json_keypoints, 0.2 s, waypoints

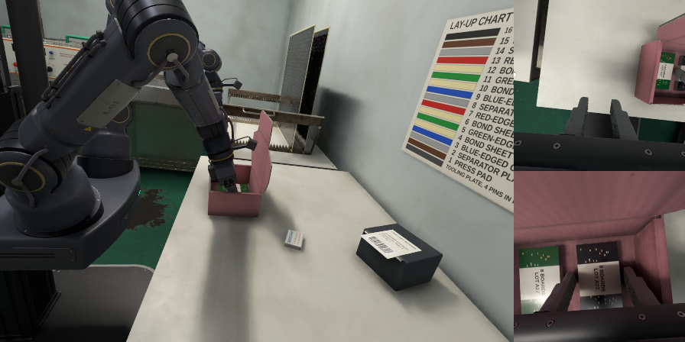R 460 -46 24, 37 0 -93, -2 -100 0, 65. L 407 229 152, 18 -17 -97, -1 -98 18, 30. Base. Camera 359 -726 392, 20 90 -37, 98 -16 14
{"right": {"points": [415.1, -45.6, 135.5, 460.5, -3.8, 24.2, 459.1, -88.4, 24.0]}, "left": {"points": [385.7, 250.3, 268.6, 406.7, 204.9, 156.7, 406.9, 253.7, 147.9]}, "base": [0.0, 0.0, 0.000]}

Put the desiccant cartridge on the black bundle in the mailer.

{"right": {"points": [414.3, -50.8, 188.8, 459.1, -6.6, 77.6, 459.2, -94.3, 77.4]}, "left": {"points": [385.5, 250.3, 268.8, 406.5, 205.0, 156.8, 406.8, 253.8, 148.1]}, "base": [-0.1, 0.1, 0.000]}
